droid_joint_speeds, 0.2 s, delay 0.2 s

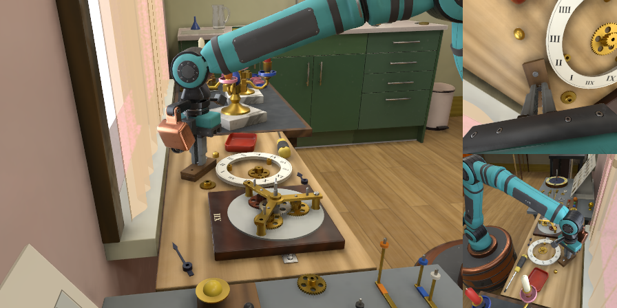R joints -6 22 88 0 69 -70, 855 83 37, 0 0 -100, -97 24 0, 9. Camera 548 897 417, 24 -89 -39, -97 -25 -3

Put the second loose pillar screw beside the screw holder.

[0.00, 0.00, 0.00, 0.00, 0.00, 0.00, 0.78]
